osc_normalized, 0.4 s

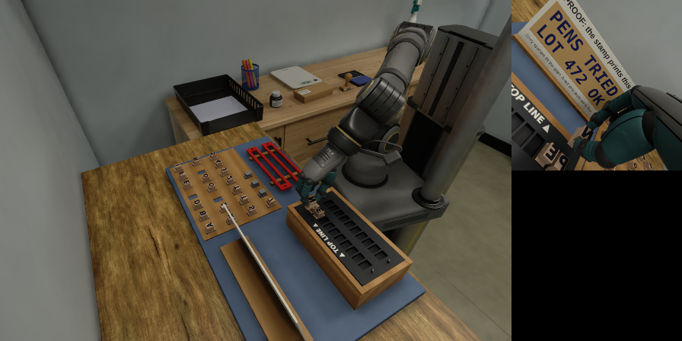R 395 252 133, 7 -9 -99, 97 22 5, 1, tips 18 26 104, 18 51 105, 4 28 69. Base. Camera 601 609 550, -19 -73 -65, -96 27 -1

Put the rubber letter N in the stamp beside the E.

[-0.075, 0.057, -0.109, -0.030, -0.036, -0.018, 0.99, 0.000, 0.000, 0.000, 0.000, 0.000, 0.000, 0.000, 0.000, 0.000, 0.000, 0.000, 0.000]
